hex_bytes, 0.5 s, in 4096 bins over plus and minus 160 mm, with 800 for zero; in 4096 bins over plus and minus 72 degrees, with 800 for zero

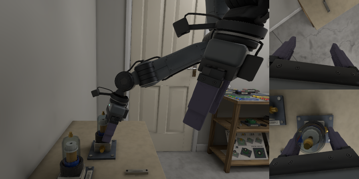R -96 277 553, -33 94 -8, -24 0 97, 72. L 129 91 279, -20 97 15, 61 0 79, 94. Base. Camera 344, 1 19 98, 100 -4 0

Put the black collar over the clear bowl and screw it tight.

8008008008008008003BB800800800800800800000800800800
